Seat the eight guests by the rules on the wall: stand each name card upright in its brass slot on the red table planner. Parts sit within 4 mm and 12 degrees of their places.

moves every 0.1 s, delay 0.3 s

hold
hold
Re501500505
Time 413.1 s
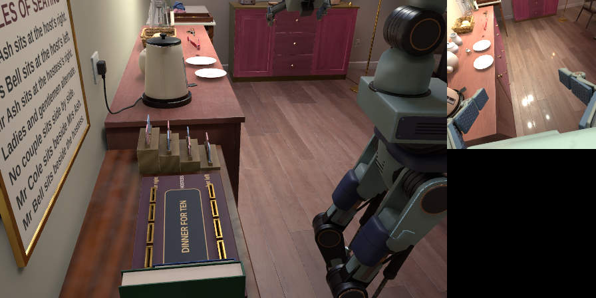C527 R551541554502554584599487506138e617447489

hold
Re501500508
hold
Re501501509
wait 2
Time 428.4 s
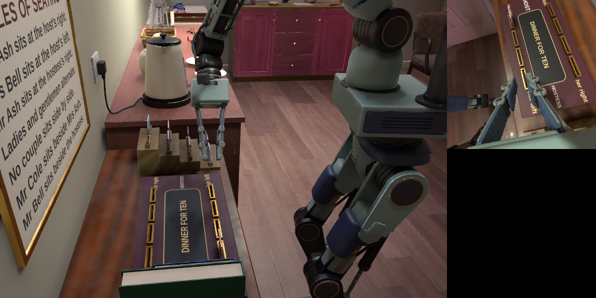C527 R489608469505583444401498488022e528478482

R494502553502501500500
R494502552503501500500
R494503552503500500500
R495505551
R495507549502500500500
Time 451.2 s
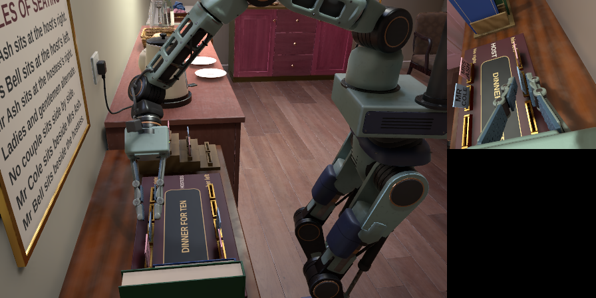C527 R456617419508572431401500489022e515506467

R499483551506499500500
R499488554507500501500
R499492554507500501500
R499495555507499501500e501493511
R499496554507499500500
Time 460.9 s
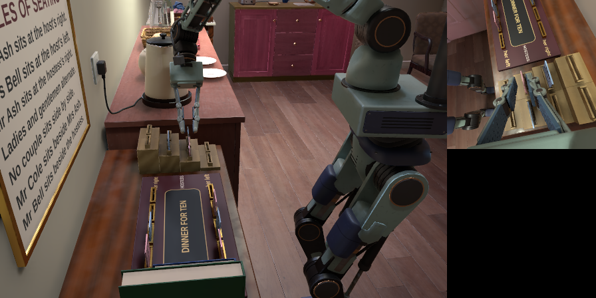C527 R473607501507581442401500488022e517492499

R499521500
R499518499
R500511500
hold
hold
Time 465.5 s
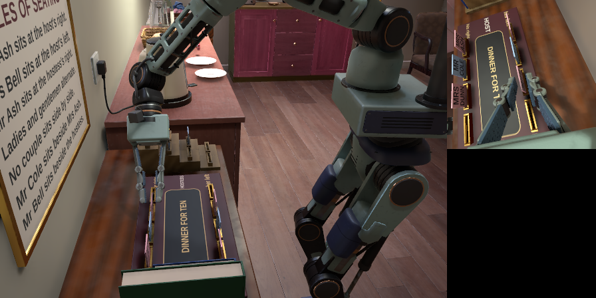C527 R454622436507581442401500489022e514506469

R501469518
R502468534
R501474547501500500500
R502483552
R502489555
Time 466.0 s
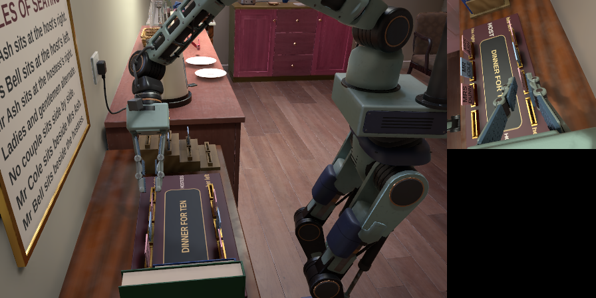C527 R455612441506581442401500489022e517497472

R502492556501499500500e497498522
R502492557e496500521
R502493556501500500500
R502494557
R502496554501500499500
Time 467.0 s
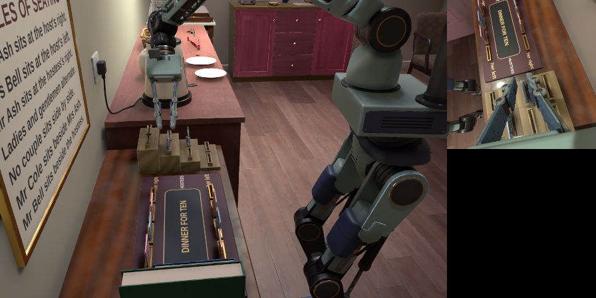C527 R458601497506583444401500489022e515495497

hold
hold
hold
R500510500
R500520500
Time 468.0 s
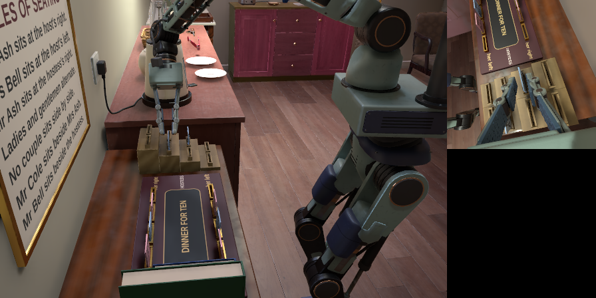C527 R458610500506583444401500489022e512500498

R500500500500500500478
hold
hold
hold
hold
hold
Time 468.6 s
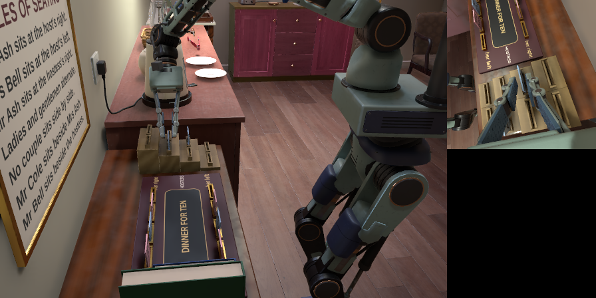C527 R458611499506583444401500489010e512501498

hold
hold
R500491500
R501484499
R508482491
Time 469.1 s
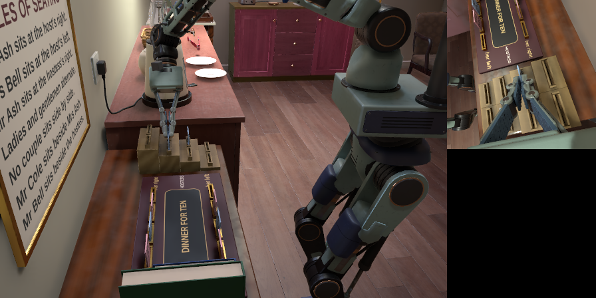C527 R458611499506583444401500489002e512501498

R515488481
R522496470
R527503464
R529508462
R530510461e512487476
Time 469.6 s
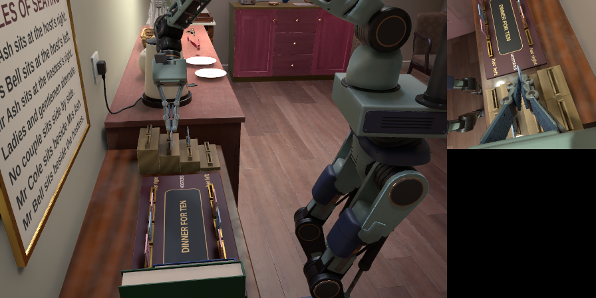C527 R464604492506583444401499489002e517491493

R530511461501500499500
R529511462
R529512464
R527512465
R520511474
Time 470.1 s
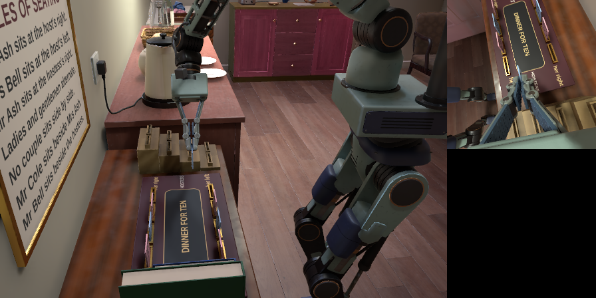C527 R479610471506583445401500489002e523484481

R514510482
R507506491
hold
R500500500
hold
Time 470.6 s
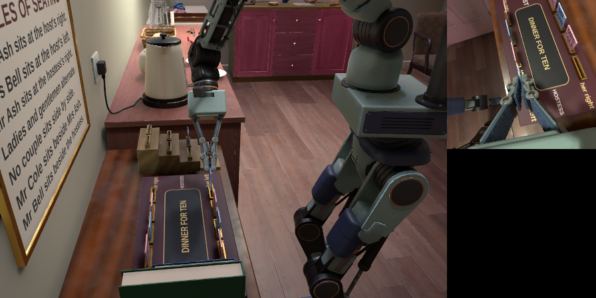C527 R489615458506583445401500489002e526482476

R500501501
R500506501
R500511501
R500512500
R500509500
R501508500
R501507500499500500516
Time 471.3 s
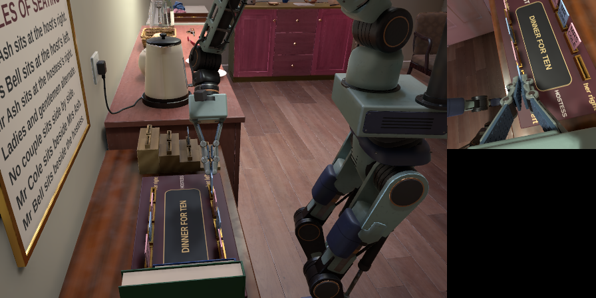C527 R489618458507583445401500489002e524485476

R500504500
hold
hold
hold
hold
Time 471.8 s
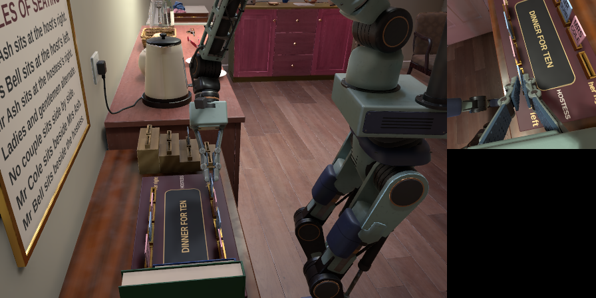C527 R489622458507583444401500489021e522487477

R500489500
R499478503
R494474518502500501500
R488477535503500500500e507489507
R484482546504500500500e500496510
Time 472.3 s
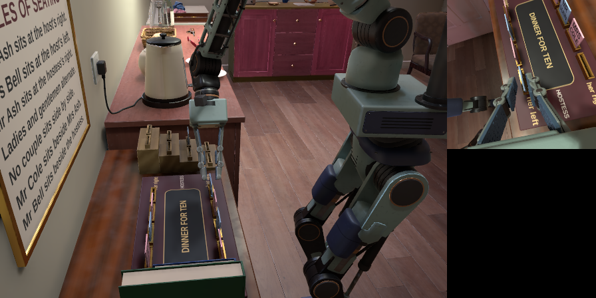C527 R489617459506583444401500489022e524484477

R483489550505499500500e496501512
R483494550506499501500e494504513
R482495553506500501500e493506514
R482495553506500501500
R483497551506500501500
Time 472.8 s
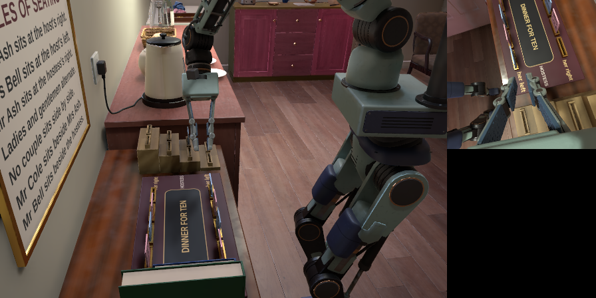C527 R482608482506587451401500488022e525481483

R483498551506500501500
R484498549505500501500
R487501539504500501500
R491503527
R495503513
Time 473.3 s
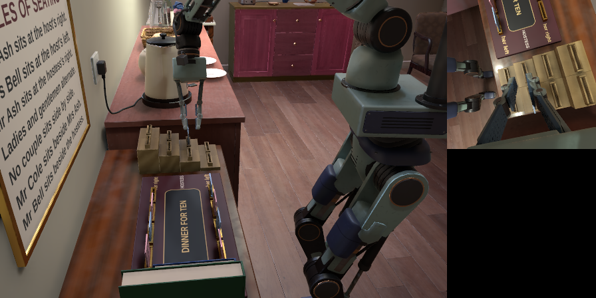C527 R473606510505592461401500488022e520486492

R498501504
hold
hold
hold
R501510500501501500500
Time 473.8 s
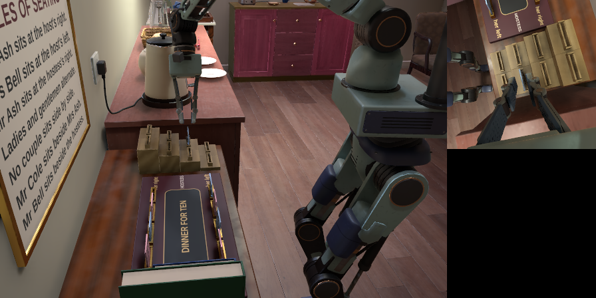C527 R470607518504592462401500488022e518489496

R501519500
R500522500
R500519501
R500511500
hold
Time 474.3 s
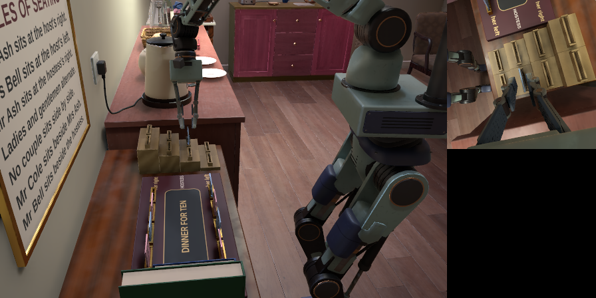C527 R470614518504593463401500489022e516493496

R500500500
R501500500500500500478
hold
R500500500
hold
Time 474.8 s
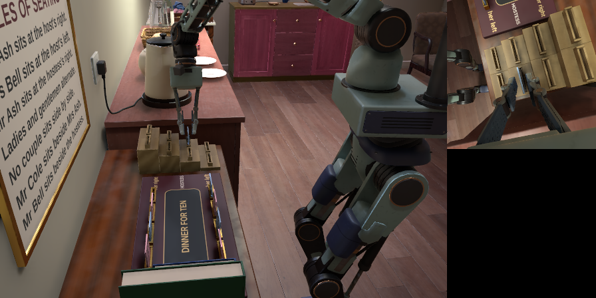C527 R471616518504593463401500489021e515494497

hold
hold
hold
hold
R500491500e502496496
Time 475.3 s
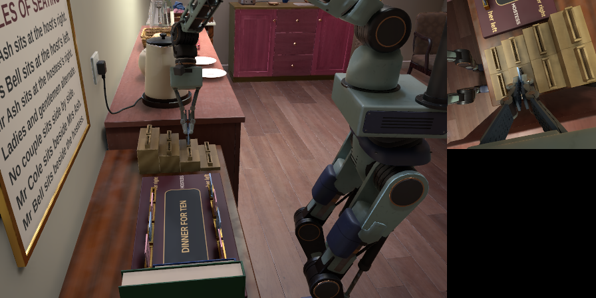C527 R471616518504593463401500489002e515494497

R499481498e505491493
R497474488
R494473476
R491480462
R488490451
R486497447
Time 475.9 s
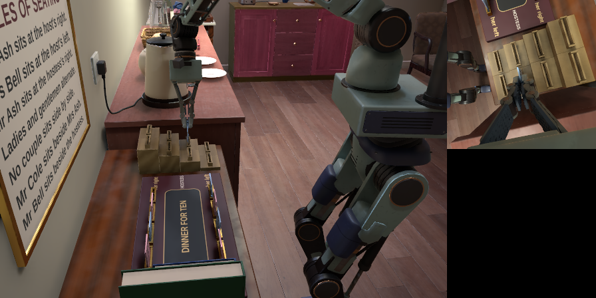C527 R470608514504593463401500489002e519488492

R486500447
R486502447
R486504446499500500500
R486505447e501510474
R487507448
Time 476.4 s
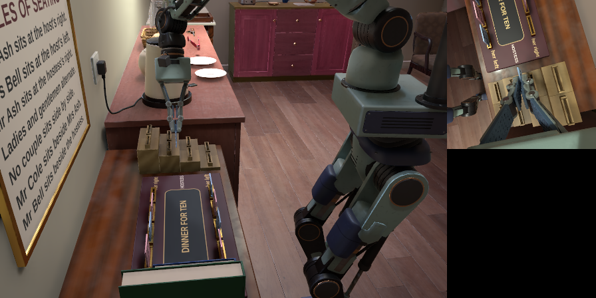C527 R462604488504593463401500489002e522487479

R488512449
R488517453
R491520467
R495519482
R498512493
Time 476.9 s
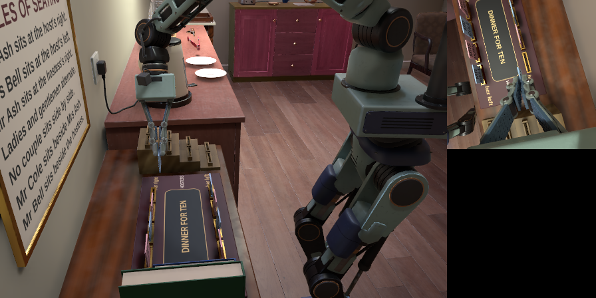C527 R455609460505593463401500489002e521495466

hold
R500500501
hold
hold
R500505500
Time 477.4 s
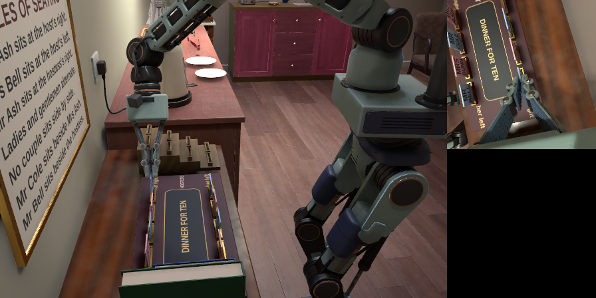C527 R452615453504593463401500489002e519498464

R500511499
R500512499
R500510500
R500508500
R500507500500500500516
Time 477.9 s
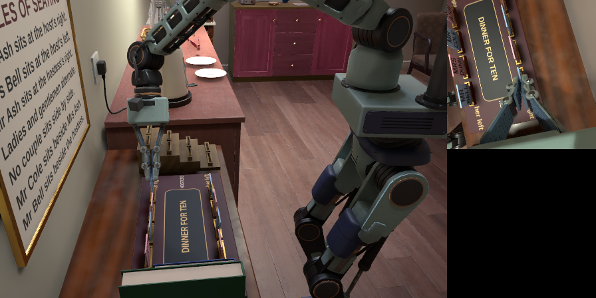C527 R453619452504593463401500489002e518501464

R500504500
R500502500
hold
hold
hold
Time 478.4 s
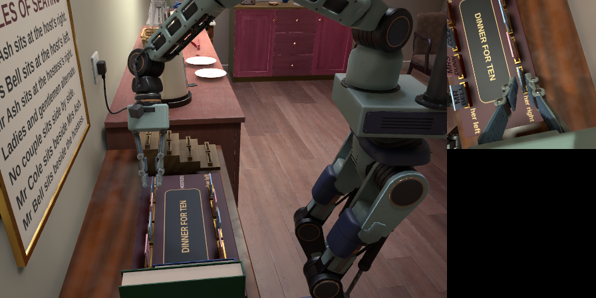C527 R452622452504593463401500489022e517502464

R500487500
R501473500
R506458501
R513451502
R525453503
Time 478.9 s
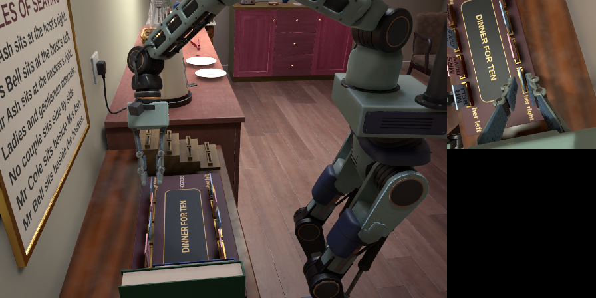C527 R453616452504593463401500489022e519499464

R535459504
R534471504
R527482503
R515492502
hold
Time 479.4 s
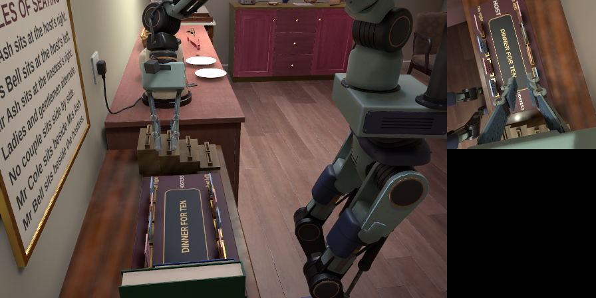C527 R466594454503593462401499489022e534478465

hold
hold
hold
hold
hold
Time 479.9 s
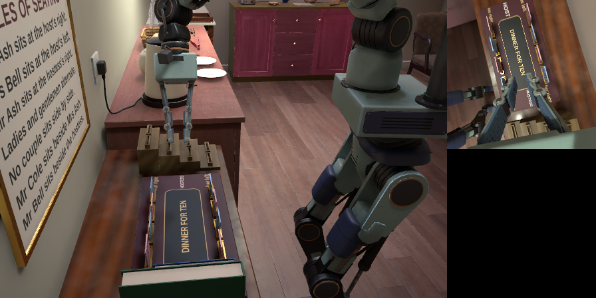C527 R470592454504593463401500489022e537475465

hold
hold
hold
hold
hold
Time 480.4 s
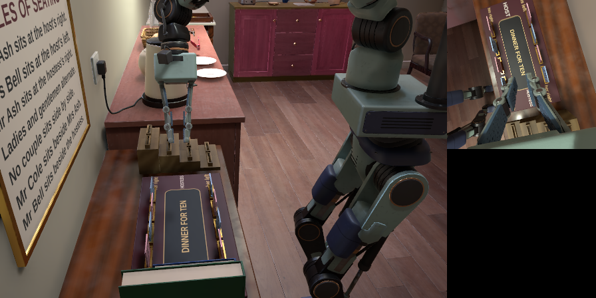C527 R470592454504593463401500489022e537475465

hold
hold
hold
hold
hold
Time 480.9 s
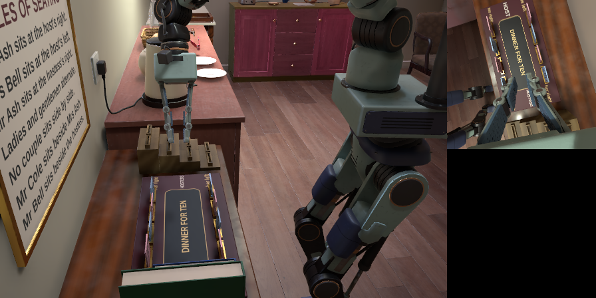C527 R470592454504593463401500489022e537475465

done
